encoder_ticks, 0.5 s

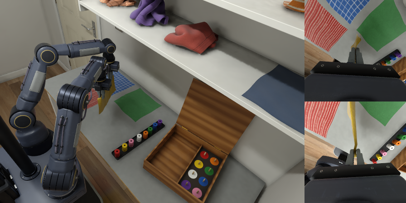R joints -48 42 -10 71 -8 80 3, 441 79 1039, -1 0 -100, 63 -78 -1, 8. L joints -13 39 -5 59 -17 86 50, 573 185 1041, -1 0 -100, 63 -78 0, 2. Torso joints 473. Base. Camera 40 -659 1835, 53 47 -70, 73 -68 10
1502,2529,1932,2857,1953,2961,2083,8,1898,2490,1994,2718,1859,3028,2621,2,473,0,0,2048

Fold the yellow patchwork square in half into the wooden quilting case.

1475,2576,1910,2793,1978,2980,2220,6,1916,2547,2019,2621,1845,3066,2480,3,473,0,0,2048
